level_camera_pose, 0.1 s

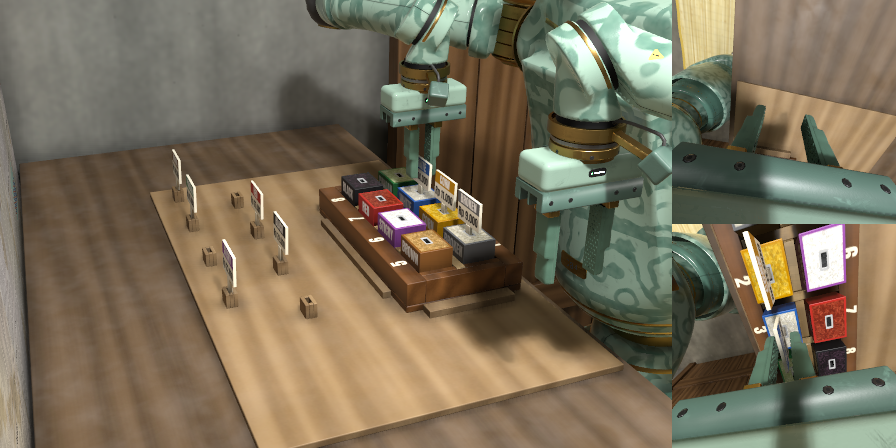R 118 425 1102, 0 100 1, -94 0 -34, 17. L 228 382 720, 0 100 -1, -94 0 -34, 45. Base. Camera 541, 0 42 91, 100 1 0
R529606526500600501406500466017 L557596430500600499406500466045 B500500500

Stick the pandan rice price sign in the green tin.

R530605526500600501406500466017
